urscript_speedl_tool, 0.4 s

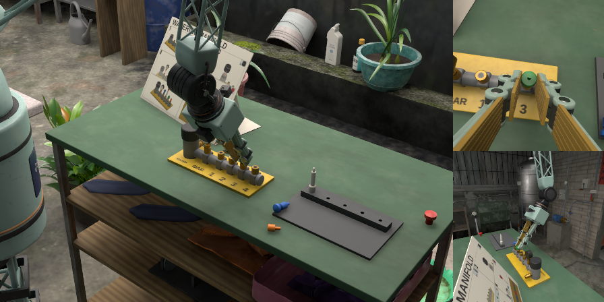R 42 884 1441, 35 83 43, 78 0 -63, 24. Base. Camera 976, 0 52 86, 100 -1 0

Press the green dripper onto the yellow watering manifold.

speedl(in_tool([-0.006, 0.000, 0.016, 0.00, 0.00, 0.00]), a=5)
rq_move(255)
set_base([0.000, 0.000, 0.000])
